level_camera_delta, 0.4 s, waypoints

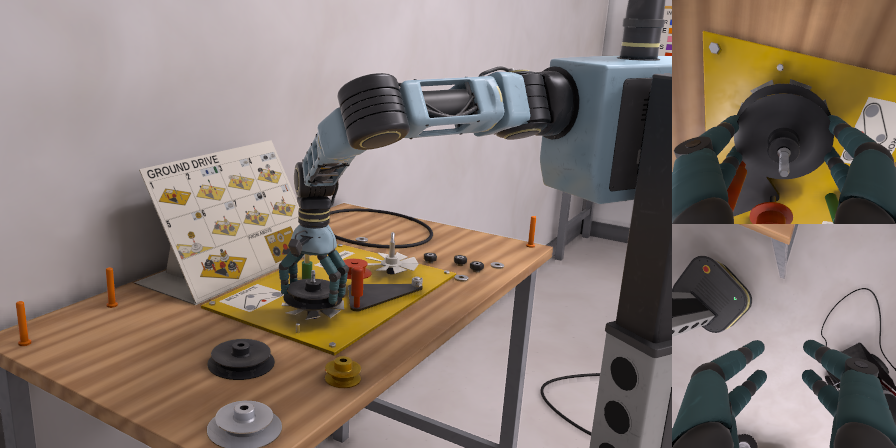R 744 442 1703, 0 100 0, 28 0 96, 39, tips 19 -28 131, 19 28 131, -19 28 131, -19 -28 131. L -34 540 1285, 0 100 0, -91 0 41, 85, tips 20 50 131, 19 -51 132, -19 -52 132, -19 51 132. Base. Camera 608, 1 30 95, 100 -2 0

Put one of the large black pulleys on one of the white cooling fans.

R500500500i500500500m500500500r500499500 L500500500500500500515t499509500i500492500m500493500r500508500
